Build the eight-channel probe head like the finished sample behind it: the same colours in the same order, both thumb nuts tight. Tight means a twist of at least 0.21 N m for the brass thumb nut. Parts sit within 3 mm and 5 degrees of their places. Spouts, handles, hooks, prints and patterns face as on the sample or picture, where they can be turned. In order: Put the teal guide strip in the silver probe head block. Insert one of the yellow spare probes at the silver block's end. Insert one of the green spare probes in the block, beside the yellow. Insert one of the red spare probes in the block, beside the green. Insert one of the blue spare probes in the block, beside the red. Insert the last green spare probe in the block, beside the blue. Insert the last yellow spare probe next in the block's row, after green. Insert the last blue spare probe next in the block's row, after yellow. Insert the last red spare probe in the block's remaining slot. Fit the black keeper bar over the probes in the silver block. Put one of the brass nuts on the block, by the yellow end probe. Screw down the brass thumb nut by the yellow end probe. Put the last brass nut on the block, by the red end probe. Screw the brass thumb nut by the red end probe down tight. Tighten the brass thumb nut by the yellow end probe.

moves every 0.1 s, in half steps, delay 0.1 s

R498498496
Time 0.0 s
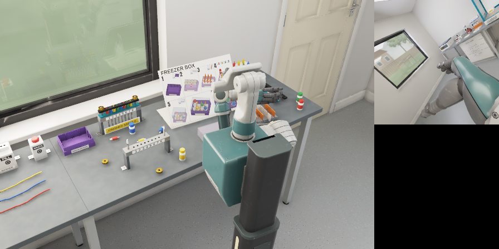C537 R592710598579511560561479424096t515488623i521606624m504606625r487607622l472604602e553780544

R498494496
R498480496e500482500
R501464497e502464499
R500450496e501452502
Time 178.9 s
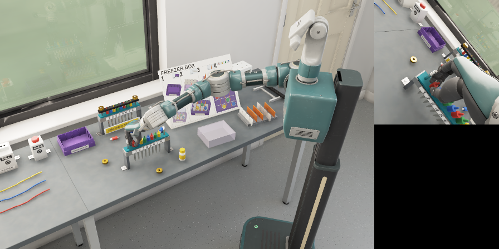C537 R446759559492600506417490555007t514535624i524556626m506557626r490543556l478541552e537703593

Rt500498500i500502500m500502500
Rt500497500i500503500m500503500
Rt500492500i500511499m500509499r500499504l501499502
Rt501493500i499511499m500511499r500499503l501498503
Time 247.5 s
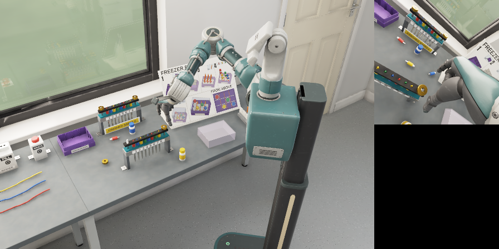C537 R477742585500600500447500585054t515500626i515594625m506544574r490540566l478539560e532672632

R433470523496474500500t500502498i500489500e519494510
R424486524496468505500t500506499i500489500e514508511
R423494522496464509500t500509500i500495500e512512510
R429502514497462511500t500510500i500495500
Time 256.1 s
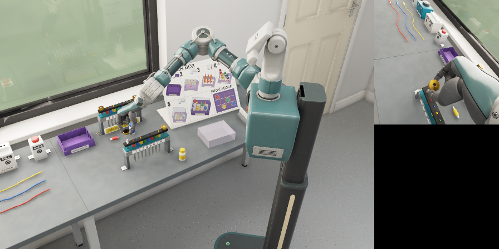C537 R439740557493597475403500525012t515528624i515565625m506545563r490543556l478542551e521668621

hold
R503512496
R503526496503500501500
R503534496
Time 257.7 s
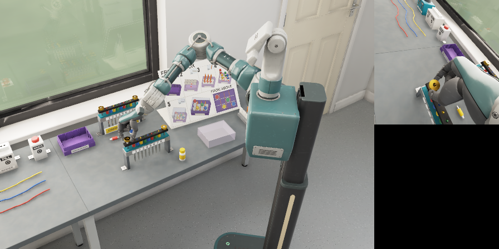C537 R439750556493597476403499525012t515529624i515566625m506545563r490543556l478542551e518673620

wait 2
Rt501508498i501490498
Rt500503499i500497499
Rt500499500i500501500
R501498497t500498500
Rt500498500i500501500
Rt500497500i500501500
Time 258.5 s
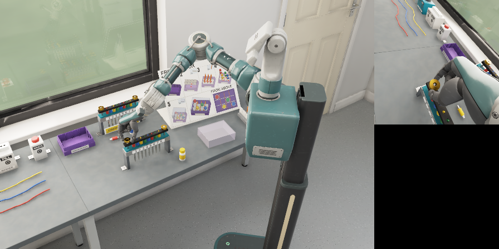C537 R439751556493597476403499525015t515527624i515569626m506545563r490543556l478542551e518673620

Rt500494500i500505500m500500502r500499501l500499501
Rt500493500i500506500m500499506r500499502l500500503
Ri500504500m500498507r500498506l500499503
Rm500499507r500499504l501498506
Rm500500506r500497504
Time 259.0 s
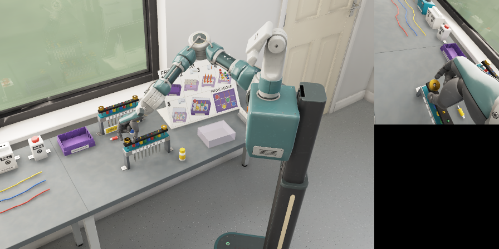C537 R439751556493597476403499525023t515520624i515574626m506543569r490541560l478541554e518673620

R501500497504500500500r500498504l500500503
R501500497508500498500l500500502
R497498495516500496500
R495498496521500493500r500501501
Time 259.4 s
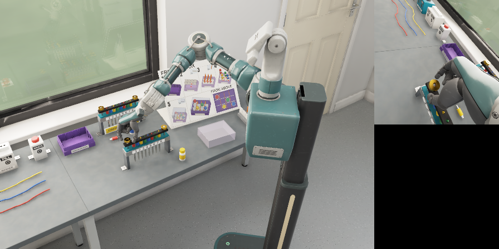C537 R439751556493597479403499525024t515520624i515574626m507544574r490539564l478540558e517673619

R495498494525500492500r500501501l501500501
R496500493523500492500r500501501
R497498495520500494500r500501501
R499500498513500495500
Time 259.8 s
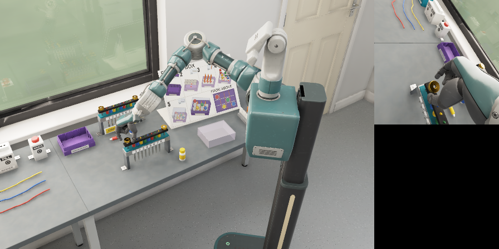C537 R438751556498600494403500525024t515520624i515574626m507544574r490540565l479539559e512669612

hold
R502500499
hold
hold
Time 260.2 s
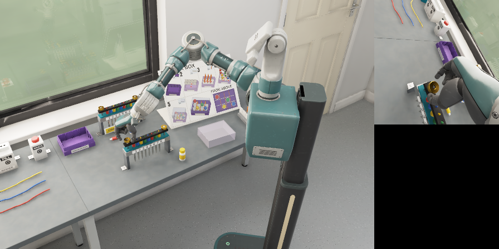C537 R438751556501600500403501525024t515520624i515574626m507544574r490540566l479540560e511668610

hold
hold
R500500496
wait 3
R504500498l500500498
hold
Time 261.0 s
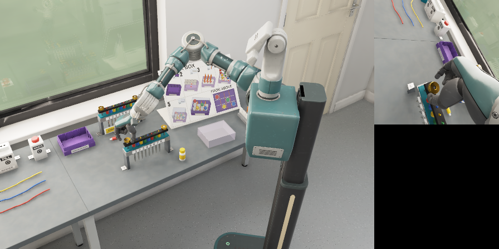C537 R438751556500600500403501525024t515520624i515574626m507544574r490540566l479540559e511669609

hold
Rl500499498
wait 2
Rl500499499
Rl500499499
Rl501499499
Rl501500498
hold
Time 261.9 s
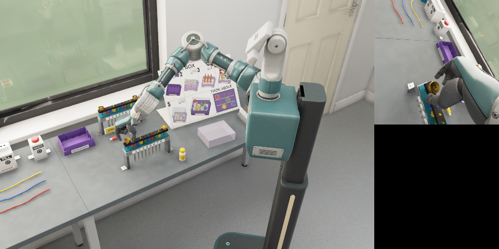C537 R438751556501600500403501525024t515520624i515574626m507544574r490540566l479538554e511669610

Rl500500499
R501498497
R494498497
R488498495
R486500491e489500483
R486500487501500502500
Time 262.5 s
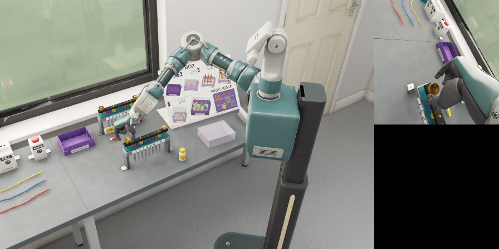C537 R436751556501600500403501525027t514517624i515574626m507544574r490540566l479538554e510669608

R484500486
R478500489
R476498497
R476498506
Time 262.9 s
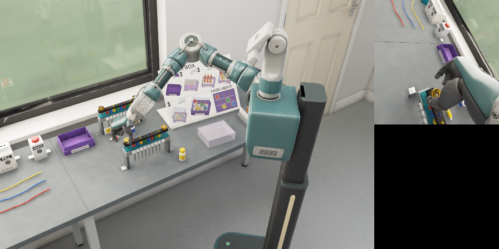C537 R433751553500600500403500525031t515513625i515574626m507544574r490540566l479538554e507669605

R480498513
R484500517
R491500522
R500500527
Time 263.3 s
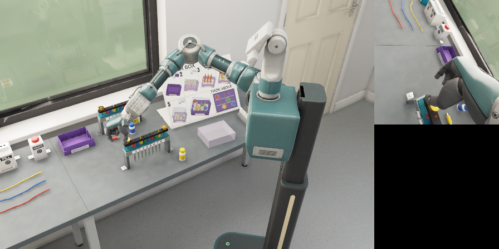C537 R428751555500600500403500525027t521516625i515574626m507544574r490540566l479538554e507670605

R508500528
R516500526
R523502518
R528504510e511492512
